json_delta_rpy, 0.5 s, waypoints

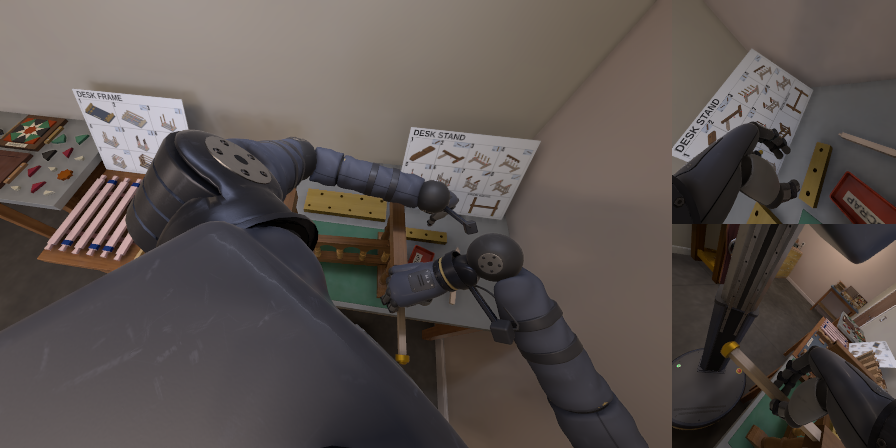R 256 57 258, -4 0 -100, -88 48 4, 10, tips 16 26 125, 23 54 125, 7 49 124, -10 43 56, -22 42 51. L 552 174 165, 2 0 -100, -100 -9 -2, 38, tips 15 -20 124, 23 -73 125, 7 -74 125, -10 -40 66, -22 -39 59. Base. Head 54 61. Camera 89 53 801, 28 39 -88, 81 -59 0

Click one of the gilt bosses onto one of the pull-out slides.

{"right": {"position": {"x": 26.4, "y": 29.5, "z": 0.2}, "grip": 0.00, "thumb": {"thumb_x": -0.6, "thumb_y": 10.3, "thumb_z": -2.2}, "index": {"index_x": -1.0, "index_y": -3.3, "index_z": -0.9}, "middle": {"middle_x": -1.3, "middle_y": -5.3, "middle_z": -2.7}, "ring": {"ring_x": -0.1, "ring_y": 0.2, "ring_z": -0.3}, "little": {"little_x": 0.5, "little_y": -0.4, "little_z": 0.4}}, "left": {"position": {"x": 0.0, "y": -0.2, "z": -0.1}, "thumb": {"thumb_x": 0.1, "thumb_y": 0.0, "thumb_z": 0.0}, "index": {"index_x": 0.0, "index_y": -0.2, "index_z": 0.0}, "middle": {"middle_x": -0.2, "middle_y": 0.7, "middle_z": 0.1}, "ring": {"ring_x": -0.1, "ring_y": 0.0, "ring_z": 0.0}, "little": {"little_x": 0.2, "little_y": -0.2, "little_z": -0.3}}}
